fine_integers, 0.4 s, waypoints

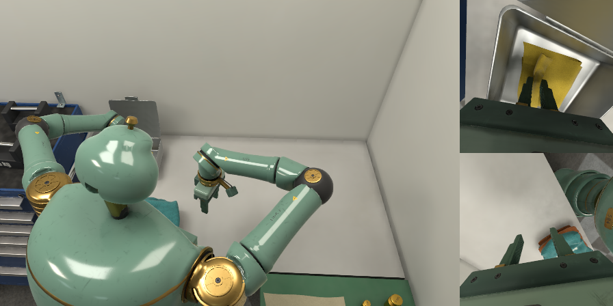R 355 -31 202, -2 5 -100, -100 -3 1, 55. L 481 440 34, 6 -8 -100, 55 -83 10, 16. Base. Camera -177 -402 1131, 59 33 -74, 48 -88 -1
35526,-3137,20172,-22391,21681,693,5476,48053,44002,3449,29176,8851,471,1608,0,0,0

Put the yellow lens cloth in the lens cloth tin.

35523,-3152,20173,-22390,21681,694,5476,47097,45948,6492,29663,8989,296,1608,-6,6,6
